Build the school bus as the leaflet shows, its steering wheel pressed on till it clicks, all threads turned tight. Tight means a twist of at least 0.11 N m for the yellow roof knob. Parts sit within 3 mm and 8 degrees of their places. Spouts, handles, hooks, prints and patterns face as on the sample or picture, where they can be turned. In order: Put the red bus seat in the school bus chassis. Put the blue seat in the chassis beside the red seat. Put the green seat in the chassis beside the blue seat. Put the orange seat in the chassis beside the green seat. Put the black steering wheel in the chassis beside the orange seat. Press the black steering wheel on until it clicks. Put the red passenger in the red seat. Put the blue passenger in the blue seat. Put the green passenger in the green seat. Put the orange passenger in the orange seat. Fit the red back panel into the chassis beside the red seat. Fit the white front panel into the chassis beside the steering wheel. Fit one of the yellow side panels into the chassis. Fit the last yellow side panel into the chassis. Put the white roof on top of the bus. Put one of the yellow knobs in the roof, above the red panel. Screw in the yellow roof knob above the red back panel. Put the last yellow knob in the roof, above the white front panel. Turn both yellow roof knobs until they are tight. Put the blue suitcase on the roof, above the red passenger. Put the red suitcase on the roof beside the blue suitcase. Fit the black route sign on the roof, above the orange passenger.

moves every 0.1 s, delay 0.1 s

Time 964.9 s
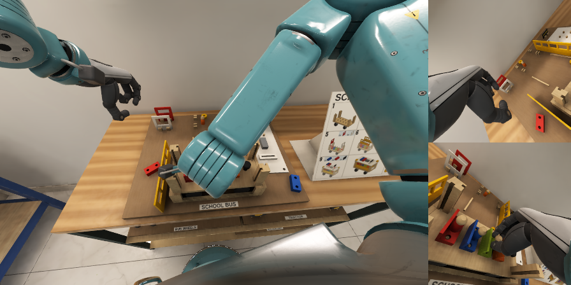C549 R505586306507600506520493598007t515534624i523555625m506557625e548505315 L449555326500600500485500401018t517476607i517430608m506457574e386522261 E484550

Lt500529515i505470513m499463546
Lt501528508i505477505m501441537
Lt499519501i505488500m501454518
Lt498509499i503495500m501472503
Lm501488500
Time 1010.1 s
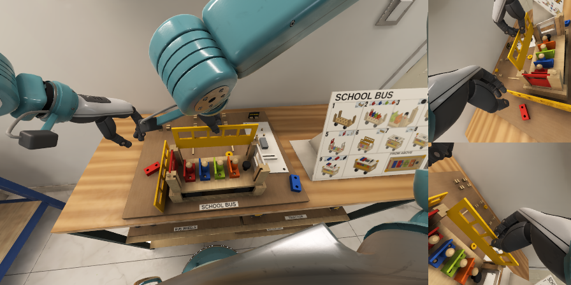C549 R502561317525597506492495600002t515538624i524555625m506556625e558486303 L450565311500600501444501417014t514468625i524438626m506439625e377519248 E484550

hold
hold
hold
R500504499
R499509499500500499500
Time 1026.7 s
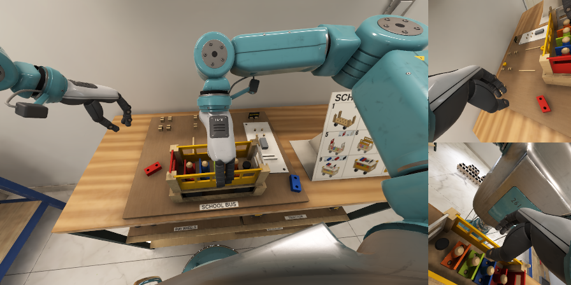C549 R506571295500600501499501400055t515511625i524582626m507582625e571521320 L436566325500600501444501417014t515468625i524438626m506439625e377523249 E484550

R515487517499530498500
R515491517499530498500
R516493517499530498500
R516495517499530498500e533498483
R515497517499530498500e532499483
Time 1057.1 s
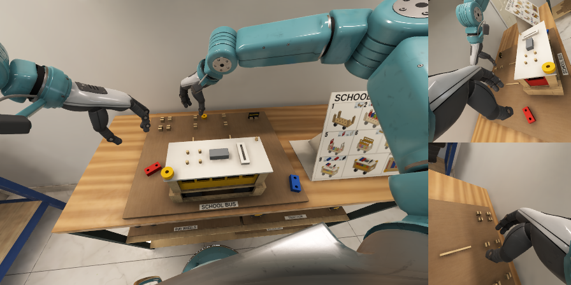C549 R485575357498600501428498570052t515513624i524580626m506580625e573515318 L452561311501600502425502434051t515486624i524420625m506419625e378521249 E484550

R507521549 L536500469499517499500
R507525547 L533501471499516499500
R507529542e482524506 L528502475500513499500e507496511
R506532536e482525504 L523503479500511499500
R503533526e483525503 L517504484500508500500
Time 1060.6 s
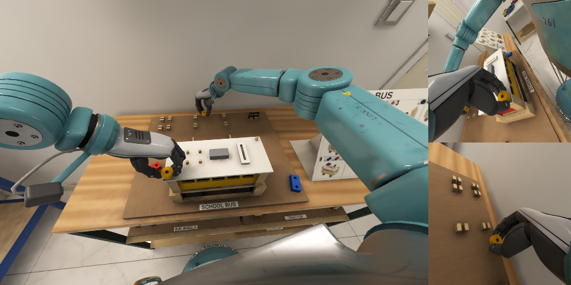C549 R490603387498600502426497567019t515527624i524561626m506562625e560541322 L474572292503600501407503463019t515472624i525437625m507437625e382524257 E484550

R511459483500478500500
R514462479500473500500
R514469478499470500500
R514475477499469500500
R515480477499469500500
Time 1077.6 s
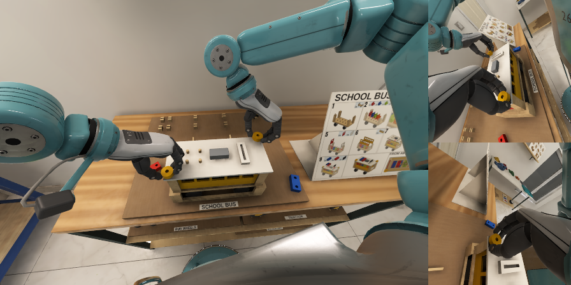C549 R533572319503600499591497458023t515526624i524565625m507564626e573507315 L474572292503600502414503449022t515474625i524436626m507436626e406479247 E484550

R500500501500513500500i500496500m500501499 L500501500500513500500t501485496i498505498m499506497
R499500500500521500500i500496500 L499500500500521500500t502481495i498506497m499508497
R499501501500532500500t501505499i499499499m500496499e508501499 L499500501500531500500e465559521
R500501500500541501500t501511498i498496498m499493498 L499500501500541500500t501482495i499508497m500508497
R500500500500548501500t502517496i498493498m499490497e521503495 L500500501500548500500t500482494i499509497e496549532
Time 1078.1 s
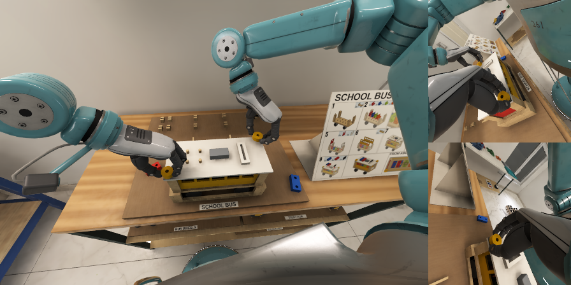C549 R533572320502600498567497426022t515526624i524563625m507564625e575508315 L474572292502600501401502484019t516471624i524436625m506437625e391498254 E484550

R500500501500552500500t501514496 L500500501500552500500e515535536
R500500501500554500500t501511498i499494499m500493498 L501500501500555500500m500509496
R500500500500554500500t501512497i499493498m500492497e542515488 L501501500500555500500e534518538
R501500500500554500500t501514496i498492497m500491497e547521484 L501501500500555500500e540510534
R501501500500554501500t500515495 L501500500500555501500
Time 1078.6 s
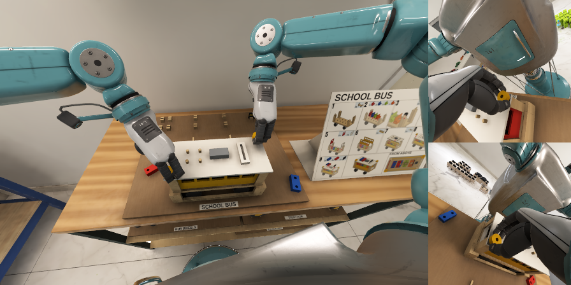C549 R533572320500600497478498403020t516528624i524563625m506563625e591512311 L474572292503600498431503572019t516471624i524436625m506437625e398517272 E484550

R501500500500554501500 L501500500500555501500e545504526
R501500500500554500500 L500500500500554501500
R501500500500555500500 L500500500500554501500e539499515
R501500500500554500500 L501500500500554501500e537492510
R501500500501551500500 L501500500501552501500e534482505
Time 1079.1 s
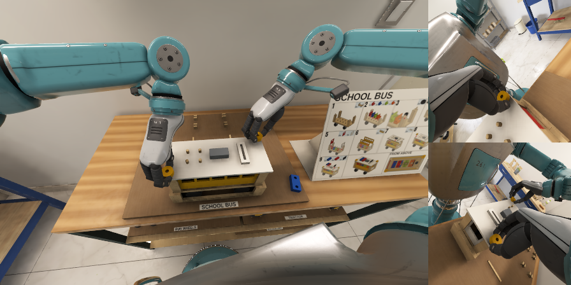C549 R533572320498600498406497467020t515528623i524563625m506563626e614519296 L474572292500600497524503597019t516471624i524437625m506437625e420519284 E484550

R501500499501547500500 L501500500501548500500e528475499
R501500499501538501500e514516483 L500500500500538500500
R501500500501528501500 L500500500500528500500
R501500501500516500500 L500500501500516500500
hold
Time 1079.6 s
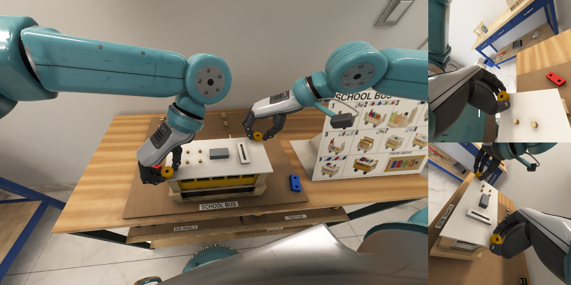C549 R533572319496600501406496535020t515528623i523563625m506563626e624525284 L474572292498600498581503558019t516471624i524437625m506437625e432512285 E484550

Ri499492498m500490496
R500500500501500499500 L500500500
hold
Rt500512497i499493498m499491496
Rt499509498i499495498m499493497
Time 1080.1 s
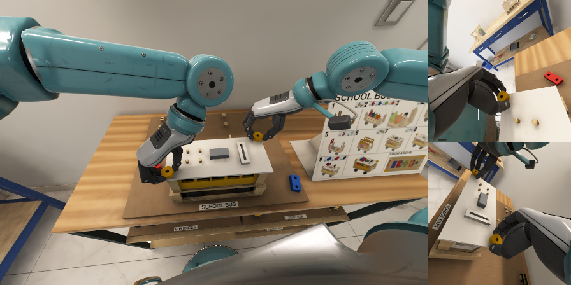C549 R533572319497600501407497537020t515528624i524563625m506563625e624525284 L474572292498600498582503557019t515471624i524437625m506436625e432512285 E484550

hold
Rt499508498i499496499m500494498 Lt500486496i499507498m500507498
R501499501t500504499i500499500m500498499 L500499499t500495499i499503499m500503499
R501499500499500500500t501500500i500501500m500501500 Lt500501500i500499500m500499500
Rt500499500i500501500m500501500 L500499499t500501500
R500499500500499500500t500498500i500501500m500501500 L500499499501499500500t500501500i500498500m500498500
R500499500500498500500t500498500i500502500m500502500 L500499499501498500500t500501500i500498500m500498500
R500500500500496500500t500497500i500503500m500503500 L500500500500496500500t500503500i500496500m500497500
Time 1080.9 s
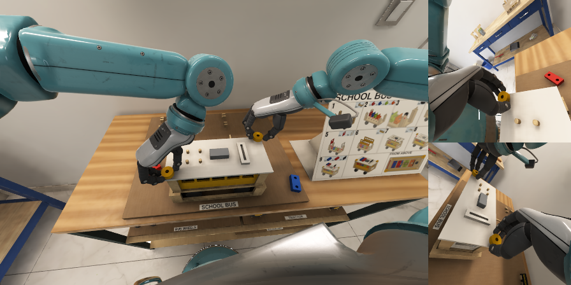C549 R533571319497600501407497537024t515526624i524565625m506565626e624525284 L474572292498600499582502558024t515474624i524435625m506435625e432512285 E484550

R500500500500489500500t500498500i500502500 L500500500500489500500i500497500m500497500
R500500500500481500500t500500501i500503500m500503500 L500500500500481500500e495500499
R500500501500471500500 L499500500500471500500i500499500m500498500
R500501501500462499500 L499500501500461500500i500499500e485500497
R499501501500453499500 L499501501499453500500
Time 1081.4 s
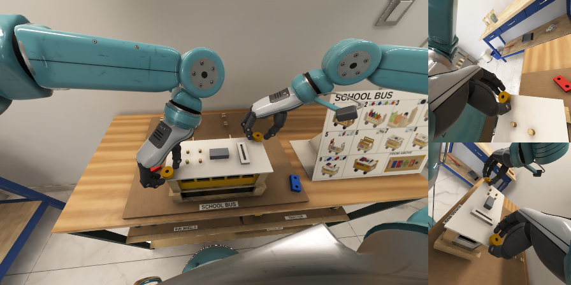C549 R533571319497600500401497510030t515524624i524569625m506569626e622524287 L474572291498600499563502578030t515476624i524431625m506431625e430512285 E484550

R499500500500447500500t500499500 L500500500500448500500e471498491
R499500500500445501500 L499501500500446500500e462506490
R499500500500444500500 L499499500500445500500
R499500500500444500500e455493533 L499500499499444499500
R499500500500444500500 L499499500500444499500e453504475
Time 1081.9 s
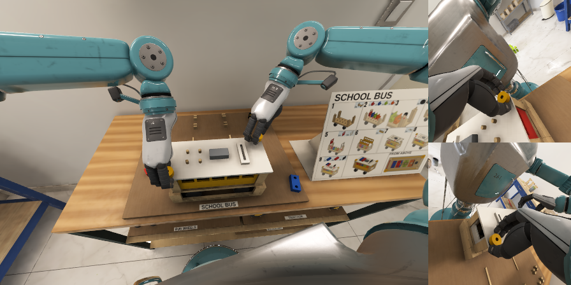C549 R533572319499600497434497425030t515524625i524569625m506570626e606520304 L474572291500600497474502596031t515477624i524431625m506430625e413514280 E484550

R500500500501444500500 L500499499500445500500
R500500500501444499500e459496519 L500500499500445500500e461491465
R500500500501445499500 L500500499500445500500
R500500500501445500500e466487508 L500500499501445500500e480468462
R500500500501448500500e470477502 L500499499501448500500
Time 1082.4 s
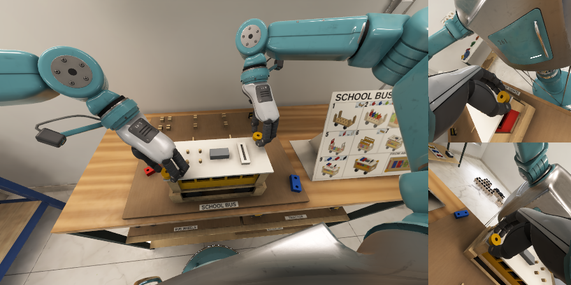C549 R533571319501600497529497404031t515524625i524569625m506570626e584517316 L474572291502600499404502527031t515477624i524431625m506430625e392511264 E484550

R500500500501452500500e476477499 L501499499500453499500e516441468
R500500500500461500500e483481497 L501499499500461499500e531440474
R501500500500471500500e489484496 L501499501500470499500
R500500500500483500500 L501499500500483499500e531466488
L500499500500493500500
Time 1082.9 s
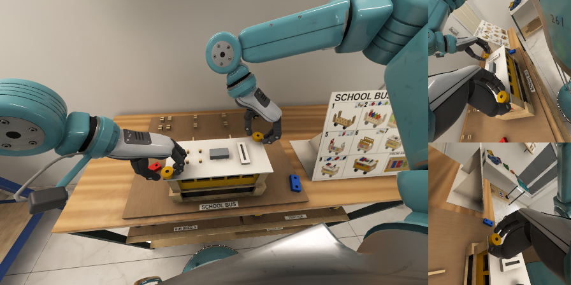C549 R532572320503600499589497454031t515524625i524569625m506570626e573507315 L474572291502600501412503452031t515477624i524431625m506430625e402483249 E484550

hold
hold
hold
L500500500
hold
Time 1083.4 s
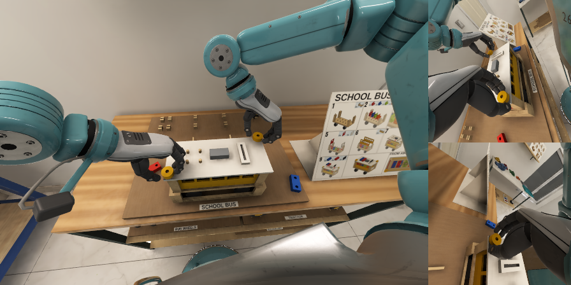C549 R532572320503600499591497459031t515524625i524569625m506570626e572507315 L474572291502600501416503446031t515477624i524431625m506430625e405479247 E484550

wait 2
R501501500t500506500i499496500m500495500 L500500501501501500500t500495500i500504500m500504500
R501502500i499495500m500494500 Lm500505500e495505502
R501502500500501500500t500506500i500495500m500494500 L500501501500502500500t500495500i499504500m500505500
R500501500500502499500t500501500i500495500m501494500 L500501501500503500500t500496500i499505500m500505500
R500500500500504500500t501505499i500499500m500498499 L500500500500504500500t500501500i500502500m500499500
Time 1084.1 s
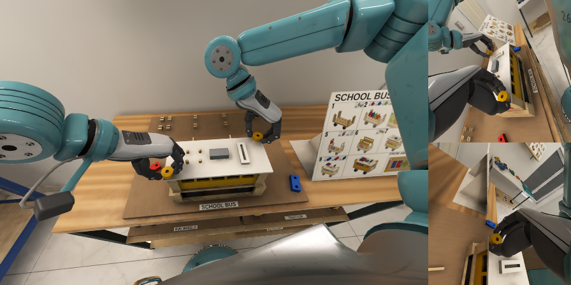C549 R533572320503600499591497458023t515527625i524565625m506565626e573507315 L474572292502600502415503448023t515473624i524434625m506434625e403481248 E484550

R500500500500507500500t502513496i499496498m500495497 L500500500500506500500t500494498i500502499m500503498
R500500501500514500500t502520494i499493498m499492496 L500501500500513500500t501486496i499505498m500506497
R500500501500522500500t502520493i499492497m500491496 L500501501500522500500t501484495i499506498m500508497
R500500500500532500500t502519494e510503499 L500500501500532500500t501488497i499505499m500506498
R501500500500541500500i498491497m500490496e514501497 L500500501500542500500t500487497e487552525
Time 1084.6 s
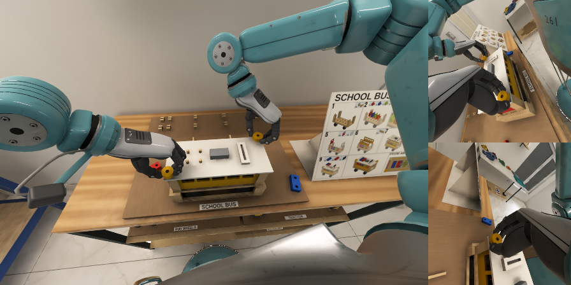C549 R533572320503600499580497440020t515529624i524564625m506564625e574508316 L474572292502600501406503466020t516471624i524436625m507435625e392496253 E484550

R501500500500548500500 L500500501500549500500t500486496i499507498m499507498
R501500500500552500500e528502492 L501500500500553500500t500485495i499508497m499508497e516533536
R501500500499554501500 L501500500500554500500t500484495i499509497e527523536
R501500500500554501500e544518488 L501500500500555500500e535515536
R501500500500553500500 L501500500500555500500e540510533
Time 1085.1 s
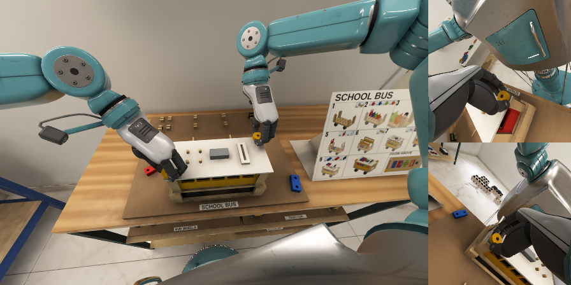C549 R533572320501600497505497400020t515529624i524564625m506564625e586509312 L474572292503600499414503551020t515470624i524435625m506435625e395517269 E484550

R501500500500554500500 L501500500500554500500e543505529
R501500500500554500500e545512472 L501500500500554501500
R501500499500554501500e545520469 L501500500501554501500e545495520
R501500500500554501500 L501500500501555501500
R501500500500553500500 L500500500501554501500e536489509
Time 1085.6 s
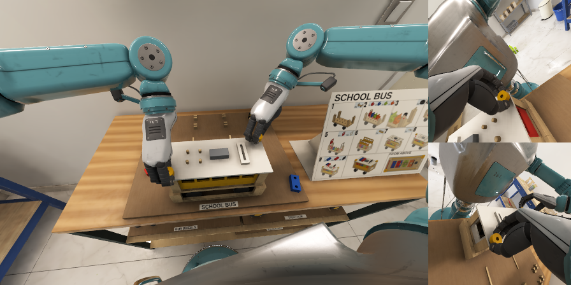C549 R533573320498600498419497441020t515529624i524564625m506564625e610518300 L474572292501600496495504600019t515470624i524436625m506435625e416520283 E484550

R501500499500551500500 L500500500501551501500e534478504
R501500499500546500500 L500500500501547501500e527475499
R500500499501537500500e513512484 L500500500501538501500
R500499500501526500500 L499500500500527501500t501487496i498506498
R500499500501514500500 L499500500500514500500
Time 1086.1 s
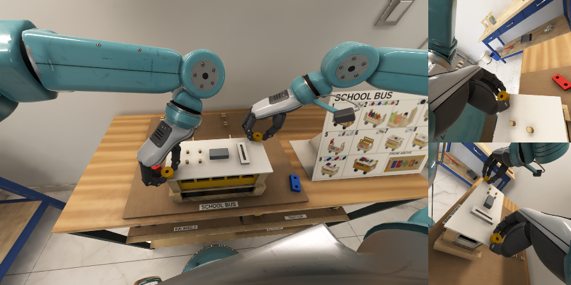C549 R533572319497600500403497524020t515529624i524564625m506564625e623525285 L474572292498600498574503567019t515470624i524436625m506436625e431513285 E484550

R500499501500505500500 Lt501489497i499505499m500505498
Lt501488497
hold
Lt501486496i499506498m500506498
Rt500513497i499494499m500493498 Lt502485496i499507498m500507498
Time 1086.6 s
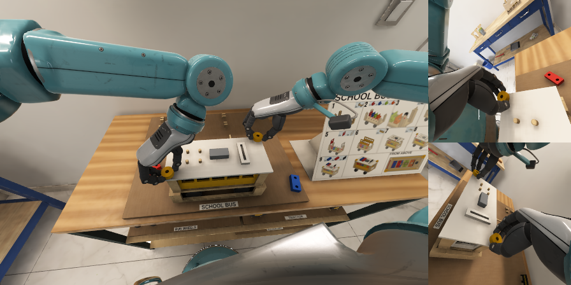C549 R533572319497600500407497536020t516529624i524564625m506564625e624526284 L474572292498600498582503558020t515471624i524436625m506436625e432513285 E484550

R500499500t500508498i500496499m500496498 Lt501491498i499504499m500504499e502496499
R499499500t500501500i500499500m500499500 L500499499t500498500i500501500m500501500e501491497
R499499499t500499500i500501500m500501500 L500499498501500500500t500501500i500499500m500499500e501491497
Rt500499500m500501500 Lt500501500i500498500m500498500e501494498
R500499500500499500500t500499500i500502500m500502500 L500500499500499500500t500501500i500497500m500497500
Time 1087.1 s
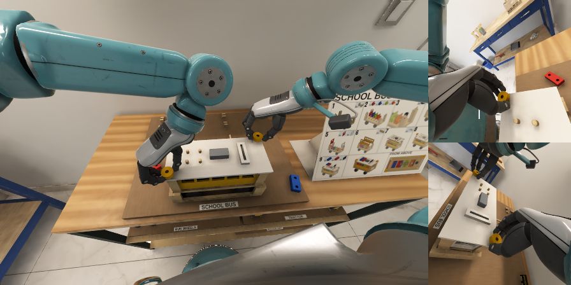C549 R533572319497600501407497536023t516527625i524565625m507565626e624525284 L474572292498600499581503558022t515473624i524435625m506435625e433510284 E484550

R500500500500498500500t500499500i500503500m500503500 L500500499500497500500t500502500i500497500m500497500
R499500500500494500500t500497499i500504499m500503499 L500500499500494500500
R499500500500487500500i500501500 L500500500500487500500t500502499e498496498
R500500500500477499500t500499500m500501500 L499500501500477500500
R501500500500467499500i499500500m500502500 L499500501500467500500m500499500e490499498
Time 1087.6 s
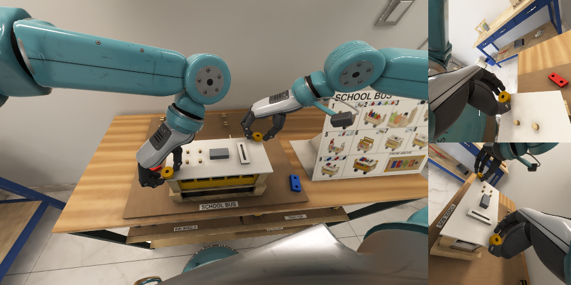C549 R532572319497600500404497526029t515524624i524569625m507568625e623525285 L474572291498600498575503566028t515476624i524432625m506432625e432509284 E484550

R500500501500459500500i500501500 L499500501500459500500i500499500
R499501501500452500500m500501500 L500500500500452500500t500500501
R499501500500447500500e467488534 L500500500500447500500i500499500m501499500
R499500500500445500500 L499500500500446500500e457514490
R499499500500445500500 L499500500500446500500
